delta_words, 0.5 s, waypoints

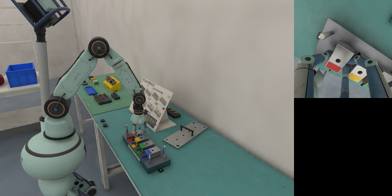R -72 693 1059, -7 100 2, 50 5 -87, 34, tips 0 -38 147, 10 15 141, -11 15 142. Base. Camera 765, -1 39 92, 100 2 0

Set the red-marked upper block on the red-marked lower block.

R down 1 tipaway 0 open 39t500486499i528510504m474512504 B500500500
